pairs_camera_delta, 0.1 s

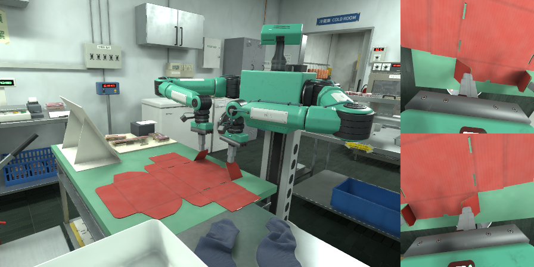R 7 66 1109, 0 98 20, -63 -15 76, 0. L 124 105 970, -8 95 31, -63 -29 72, 0. Base. Camera 427, 4 -96 -26

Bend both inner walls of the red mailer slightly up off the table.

R: position x=-47 y=-31 z=+10 rotation rx=+0.8 ry=-0.1 rz=+0.4 | L: position x=+9 y=-10 z=-56 rotation rx=-0.6 ry=+0.1 rz=-0.8 grip=+1 | base forward=+0 left=+0 turn_left=+0.0
